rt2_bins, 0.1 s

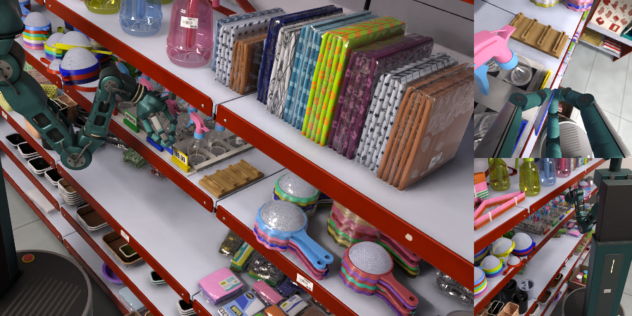R 504 141 454, 59 -18 -79, -54 -82 -21, 3, tips 0 -11 153, 8 4 152, -9 5 152. Base. Camera 939 -1126 1315, -14 82 -56, 96 25 12

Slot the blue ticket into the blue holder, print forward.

0 117 139 127 129 129 129 255 128 128 128 128 128 128 128 128 128 128 128 128
